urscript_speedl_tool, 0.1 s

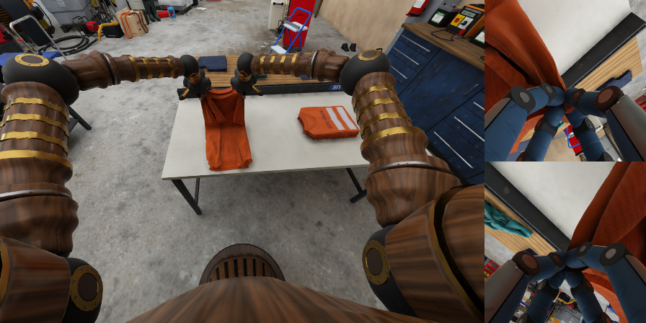R 0 533 881, -7 77 64, -99 0 -10, 0, tips 0 -8 179, 13 0 175, -2 11 180, -12 2 179. L -233 530 858, -7 77 64, -99 0 -10, 5, tips 0 12 179, 13 -1 179, 0 -13 180, -13 -2 180. Base. Head -5 55. Camera 805, 0 82 57, 100 0 0

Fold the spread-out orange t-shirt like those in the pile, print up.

speedl(in_tool([-0.048, -0.004, 0.044, 0.00, 0.00, 0.00]), a=5) # right
rq_move(255) # right
set_thumb([0.000, 0.000, 0.000]) # right
set_index([0.000, 0.000, 0.000]) # right
set_middle([0.000, 0.000, 0.000]) # right
set_ring([0.000, 0.000, 0.000]) # right
speedl(in_tool([-0.050, -0.008, 0.043, 0.00, 0.00, 0.00]), a=5) # left
rq_move(255) # left
set_thumb([0.000, 0.000, 0.000]) # left
set_index([0.000, 0.000, 0.000]) # left
set_middle([0.000, 0.000, 0.000]) # left
set_ring([0.000, 0.000, 0.000]) # left
set_base([-0.067, 0.006, 0.00])
set_head([0.00, 0.00])
